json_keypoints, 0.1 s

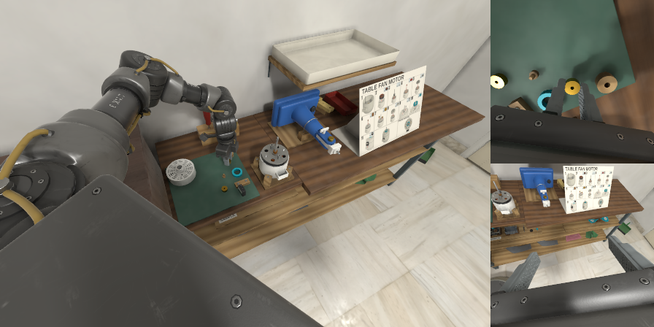R 451 -378 440, 72 42 -56, 66 -66 35, 110. L 534 398 43, 0 0 -100, 96 27 0, 22. Base. Head 33 52. Camera 114 41 712, 52 34 -79, 54 -84 0
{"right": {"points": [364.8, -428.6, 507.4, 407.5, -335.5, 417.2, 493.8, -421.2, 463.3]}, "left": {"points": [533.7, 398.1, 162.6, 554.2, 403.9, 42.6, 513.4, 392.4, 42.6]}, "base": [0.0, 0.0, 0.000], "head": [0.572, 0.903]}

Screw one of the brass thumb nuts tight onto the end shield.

{"right": {"points": [364.1, -428.9, 507.5, 406.9, -335.9, 417.3, 493.1, -421.5, 463.4]}, "left": {"points": [535.7, 393.3, 214.5, 545.4, 396.4, 94.5, 526.1, 390.4, 94.5]}, "base": [0.1, 0.0, 0.000]}
